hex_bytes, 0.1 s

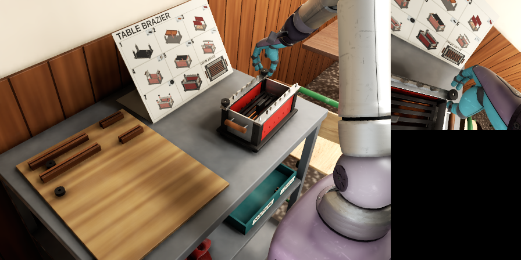R 221 608 1007, 0 100 0, -59 0 80, 34, tips 15 22 124, 24 71 125, 7 70 125, -10 40 60, -22 40 54. Base. Camera 738, 0 65 76, 100 0 0

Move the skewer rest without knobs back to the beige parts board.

8017FC7F8800800800AA1800800800800800800800800800801805812802800816800800800
